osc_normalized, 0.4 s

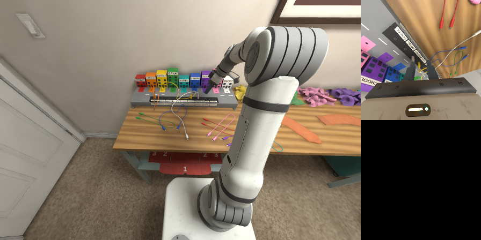R 605 0 149, 10 37 -93, -89 44 8, 29. Base. Camera 1 151 578, 65 1 -76, 2 -100 0

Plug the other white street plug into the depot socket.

[-0.390, 0.250, -0.085, -0.458, 0.498, -0.367, 0.44, 0.000, 0.000, 0.000]
